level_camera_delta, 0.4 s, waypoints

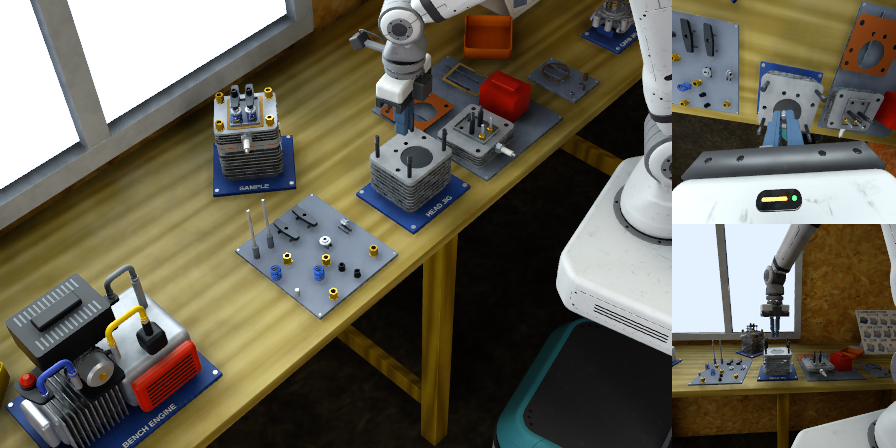R 52 1087 1210, -1 100 -1, 51 1 86, 7. Base. Camera 1247, -4 74 67, 100 6 0

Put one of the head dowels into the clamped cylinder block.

R538536540501499499493 B500500500
